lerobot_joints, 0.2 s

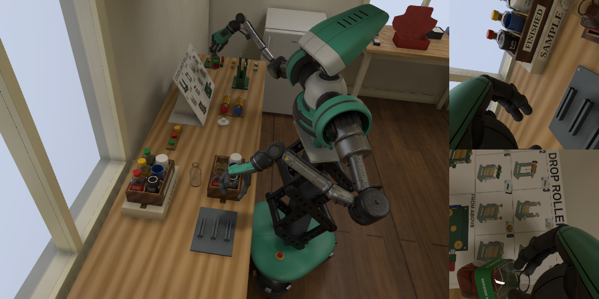R joints 15 56 46 80 65 -95 -77, 391 -671 244, 26 -36 -90, 80 60 -1, 24, tips 15 27 124, 23 65 125, 6 66 125, -10 41 56, -22 41 52. L joints -13 69 21 138 49 -73 0, 421 337 193, 23 41 -88, -87 50 0, 38, tips 15 -20 124, 23 -73 125, 6 -73 125, -10 -40 66, -22 -39 59. Torso joints 300. Base. Camera 577 1094 1061, -11 -75 -66, -99 11 5
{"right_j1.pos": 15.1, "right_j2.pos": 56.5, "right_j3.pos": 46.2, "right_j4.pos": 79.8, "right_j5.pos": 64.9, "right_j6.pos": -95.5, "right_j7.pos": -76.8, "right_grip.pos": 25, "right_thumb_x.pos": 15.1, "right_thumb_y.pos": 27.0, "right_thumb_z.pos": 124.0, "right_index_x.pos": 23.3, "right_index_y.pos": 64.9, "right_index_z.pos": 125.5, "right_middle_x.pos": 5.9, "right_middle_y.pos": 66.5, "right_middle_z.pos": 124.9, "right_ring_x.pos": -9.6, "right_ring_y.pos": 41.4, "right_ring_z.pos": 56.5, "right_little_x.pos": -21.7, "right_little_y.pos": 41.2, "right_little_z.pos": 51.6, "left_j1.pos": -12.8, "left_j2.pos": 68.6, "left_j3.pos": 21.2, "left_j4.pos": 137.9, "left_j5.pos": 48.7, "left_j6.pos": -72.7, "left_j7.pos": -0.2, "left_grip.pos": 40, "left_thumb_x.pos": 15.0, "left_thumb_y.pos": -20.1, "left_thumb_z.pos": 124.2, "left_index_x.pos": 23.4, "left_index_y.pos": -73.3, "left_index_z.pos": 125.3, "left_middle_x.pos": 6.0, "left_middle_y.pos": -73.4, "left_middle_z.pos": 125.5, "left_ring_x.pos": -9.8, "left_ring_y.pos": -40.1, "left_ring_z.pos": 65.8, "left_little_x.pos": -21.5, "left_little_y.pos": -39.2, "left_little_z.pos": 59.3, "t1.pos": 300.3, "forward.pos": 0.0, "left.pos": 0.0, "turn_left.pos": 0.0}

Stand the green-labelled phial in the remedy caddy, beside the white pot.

{"right_j1.pos": 14.6, "right_j2.pos": 53.2, "right_j3.pos": 44.9, "right_j4.pos": 89.1, "right_j5.pos": 68.0, "right_j6.pos": -99.4, "right_j7.pos": -73.5, "right_grip.pos": 9, "right_thumb_x.pos": 15.9, "right_thumb_y.pos": 38.6, "right_thumb_z.pos": 121.2, "right_index_x.pos": 22.4, "right_index_y.pos": 59.3, "right_index_z.pos": 124.1, "right_middle_x.pos": 5.6, "right_middle_y.pos": 60.0, "right_middle_z.pos": 122.4, "right_ring_x.pos": -10.6, "right_ring_y.pos": 41.9, "right_ring_z.pos": 56.3, "right_little_x.pos": -21.3, "right_little_y.pos": 41.0, "right_little_z.pos": 51.4, "left_j1.pos": -12.9, "left_j2.pos": 68.5, "left_j3.pos": 21.3, "left_j4.pos": 137.9, "left_j5.pos": 48.7, "left_j6.pos": -72.6, "left_j7.pos": -0.3, "left_grip.pos": 40, "left_thumb_x.pos": 15.4, "left_thumb_y.pos": -20.1, "left_thumb_z.pos": 124.2, "left_index_x.pos": 23.3, "left_index_y.pos": -73.3, "left_index_z.pos": 125.3, "left_middle_x.pos": 5.9, "left_middle_y.pos": -72.7, "left_middle_z.pos": 125.4, "left_ring_x.pos": -9.9, "left_ring_y.pos": -40.1, "left_ring_z.pos": 65.2, "left_little_x.pos": -21.4, "left_little_y.pos": -39.3, "left_little_z.pos": 58.7, "t1.pos": 300.3, "forward.pos": -0.1, "left.pos": -0.1, "turn_left.pos": 0.0}
